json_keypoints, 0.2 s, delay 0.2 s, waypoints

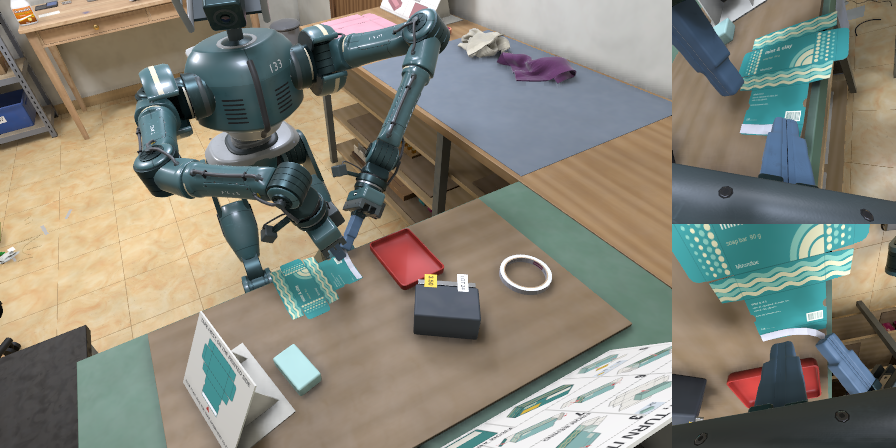R 591 -11 73, -1 34 -94, -100 -2 0, 0. L 540 28 36, 46 -69 -55, -78 -2 -63, 0. Base. Camera 1166 -223 693, -70 26 -66, 42 90 -9
{"right": {"points": [591.8, -51.5, 185.9, 600.6, -10.7, 72.9, 580.6, -11.1, 72.9]}, "left": {"points": [484.8, 111.5, 102.4, 532.5, 28.2, 29.7, 548.1, 28.6, 42.2]}, "base": [0.0, 0.0, 0.000]}

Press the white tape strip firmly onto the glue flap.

{"right": {"points": [602.3, -58.7, 153.2, 609.4, 7.3, 52.7, 589.0, 7.0, 53.1]}, "left": {"points": [484.0, 111.5, 101.8, 531.5, 28.1, 29.1, 547.4, 28.6, 41.8]}, "base": [0.4, 0.3, 0.000]}
